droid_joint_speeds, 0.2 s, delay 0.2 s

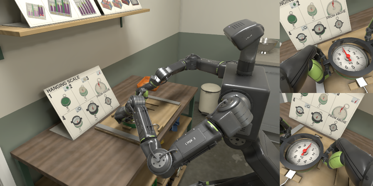R joints 85 36 -88 107 -128 64 -92, 534 -47 910, 1 34 -94, 100 -5 0, 0, tips 15 38 124, 16 60 125, 7 45 63, -10 43 55, -22 42 50. L joints 51 38 -45 106 47 -75 53, 542 120 891, 0 -34 -94, -100 4 -1, 3, tips 18 -33 107, 18 -58 109, 7 -45 63, -10 -43 56, -22 -42 51. Torso joints 356. Base. Camera 89 935 1521, 37 -81 -45, -91 -40 -2

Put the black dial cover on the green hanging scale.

[-0.06, 0.03, -0.03, 0.06, -0.19, -0.05, 0.09, 1.00, 0.000, 0.000, 0.000, 0.000, 0.000, 0.000, 0.000, 0.000, 0.000, 0.000, 0.000, 0.000, 0.000, 0.000, 0.000, -0.07, 0.01, -0.01, 0.04, -0.11, 0.10, 0.01, 1.00, 0.000, 0.000, 0.000, 0.000, 0.000, 0.000, 0.000, 0.000, 0.000, 0.000, 0.000, 0.000, 0.000, 0.000, 0.000, 0.000, 0.000, 0.000, 0.00]
